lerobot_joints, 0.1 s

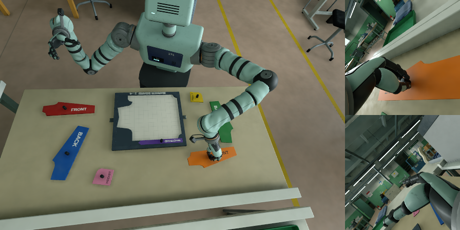R joints 29 39 66 137 -118 99 -121, 373 -349 1166, 39 91 10, 92 -40 3, 81, tips 13 -10 103, 18 89 104, 3 89 105. L joints 117 77 -110 110 -141 94 -94, 562 337 898, 1 0 -100, -59 -81 0, 5, tips 13 -31 104, 20 -47 105, 5 -50 105. Torso joints 156. Base. Camera 833 121 1692, -48 -1 -88, -22 97 11
{"right_j1.pos": 29.0, "right_j2.pos": 38.7, "right_j3.pos": 65.9, "right_j4.pos": 136.6, "right_j5.pos": -117.6, "right_j6.pos": 99.1, "right_j7.pos": -121.3, "right_grip.pos": 100, "right_thumb_x.pos": 12.6, "right_thumb_y.pos": -10.2, "right_thumb_z.pos": 103.3, "right_index_x.pos": 17.8, "right_index_y.pos": 89.0, "right_index_z.pos": 104.3, "right_middle_x.pos": 3.4, "right_middle_y.pos": 89.5, "right_middle_z.pos": 105.3, "left_j1.pos": 117.2, "left_j2.pos": 77.4, "left_j3.pos": -110.3, "left_j4.pos": 109.5, "left_j5.pos": -140.6, "left_j6.pos": 94.3, "left_j7.pos": -94.3, "left_grip.pos": 6, "left_thumb_x.pos": 12.8, "left_thumb_y.pos": -30.7, "left_thumb_z.pos": 104.5, "left_index_x.pos": 20.4, "left_index_y.pos": -46.6, "left_index_z.pos": 105.0, "left_middle_x.pos": 4.8, "left_middle_y.pos": -50.2, "left_middle_z.pos": 105.2, "t1.pos": 155.7, "forward.pos": 0.0, "left.pos": 0.0, "turn_left.pos": 0.0}

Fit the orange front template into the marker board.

{"right_j1.pos": 29.0, "right_j2.pos": 38.6, "right_j3.pos": 65.8, "right_j4.pos": 136.5, "right_j5.pos": -117.6, "right_j6.pos": 99.1, "right_j7.pos": -121.4, "right_grip.pos": 100, "right_thumb_x.pos": 12.6, "right_thumb_y.pos": -10.2, "right_thumb_z.pos": 103.3, "right_index_x.pos": 17.8, "right_index_y.pos": 89.0, "right_index_z.pos": 104.3, "right_middle_x.pos": 3.4, "right_middle_y.pos": 89.4, "right_middle_z.pos": 105.3, "left_j1.pos": 119.6, "left_j2.pos": 70.5, "left_j3.pos": -110.3, "left_j4.pos": 105.7, "left_j5.pos": -137.8, "left_j6.pos": 106.2, "left_j7.pos": -88.4, "left_grip.pos": 0, "left_thumb_x.pos": 13.2, "left_thumb_y.pos": -42.0, "left_thumb_z.pos": 100.4, "left_index_x.pos": 19.2, "left_index_y.pos": -41.8, "left_index_z.pos": 103.2, "left_middle_x.pos": 4.6, "left_middle_y.pos": -42.5, "left_middle_z.pos": 101.5, "t1.pos": 155.7, "forward.pos": 0.0, "left.pos": 0.0, "turn_left.pos": 0.0}
